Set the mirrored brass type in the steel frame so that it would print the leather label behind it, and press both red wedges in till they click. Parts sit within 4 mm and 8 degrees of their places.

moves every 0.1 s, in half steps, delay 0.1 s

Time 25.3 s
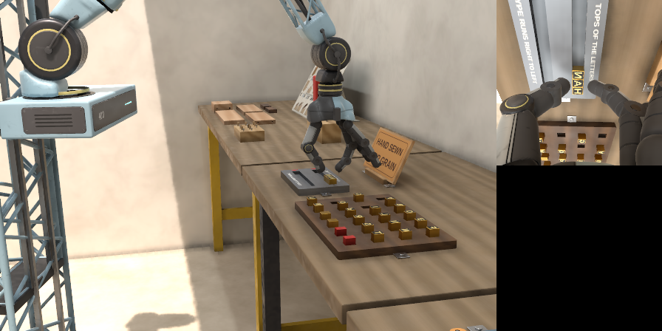C513 R552585617500600500600500507026t500474676i530615665m500523678r470616664e482424606

R526488431500578500500i500508493r500508494
R530496420500590500500r500505496
R531500414500596500500
R531500414498596501500i500503497
R530502417498596501500
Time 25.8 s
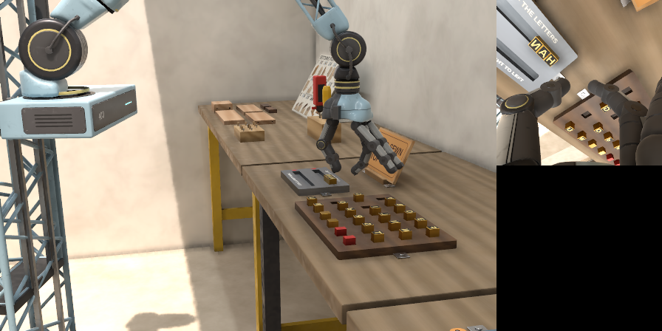C513 R559583599500600501579500439026t500474676i530619662m500523678r470624657e483426606

R530504417497596500500
R532502416499596498500i500506494
R531502414499596498500
R531502414499596498500
R530504417497594500500
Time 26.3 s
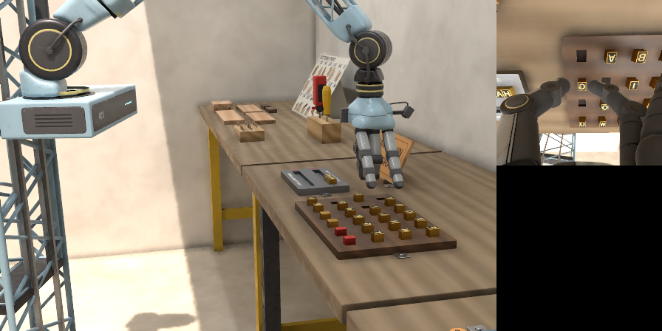C513 R569583574500600501492501400026t500474676i530619662m500523678r470624657e491435606

R532502416497594500500
R531502414497596500500
R531502414499596498500
R530502417499594498500
R526506425499584498500
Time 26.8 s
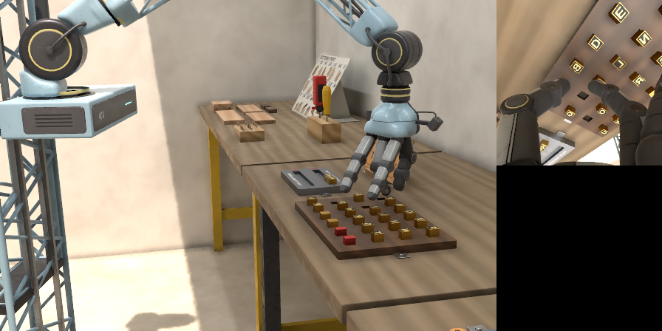C513 R578583552500600500418500443026t500474676i530619662m500523678r470624657e499448604

R522510439499570498500
R516514458499550498500
R510514473499532498500
R505510486
R501506494500504500500
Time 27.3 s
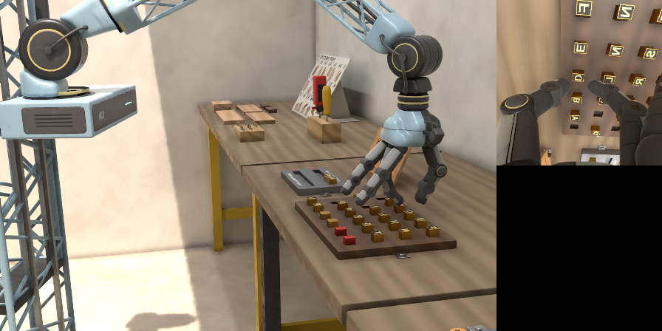C513 R582585542500600500402500481026t500474676i530619662m500523678r470624657e503455602

R500502500
hold
R498504501
R500520503
R498536504
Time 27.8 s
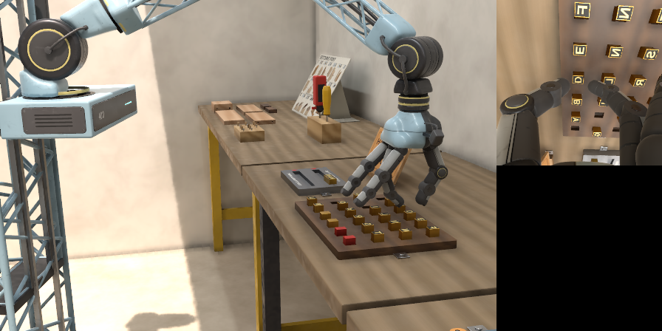C513 R582586542500600500402500481026t500474676i530619662m500523678r470624657e504456601

R500538503
R498526501t500501500m500499500
R500514500t500504500m500495500
R500508500
Rt500504500m500495500
